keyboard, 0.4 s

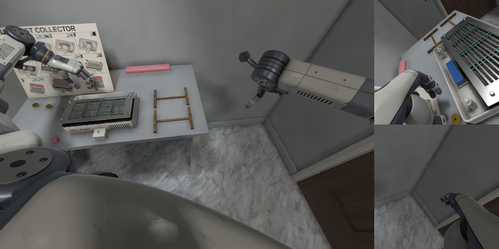R 298 410 422, 1 100 8, 84 -6 53, 96, tips 15 -29 113, 21 122 114, 4 122 115, -12 123 111, -29 119 90. L -476 431 528, 1 100 1, -99 1 -17, 38, tips 15 -20 125, 23 -73 126, 6 -73 125, -10 -40 66, -21 -40 59. Base. Head 23 54. Camera 521, 0 81 58, 100 0 0

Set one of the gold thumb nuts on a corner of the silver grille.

L> a12 f37 w1 e2 x1
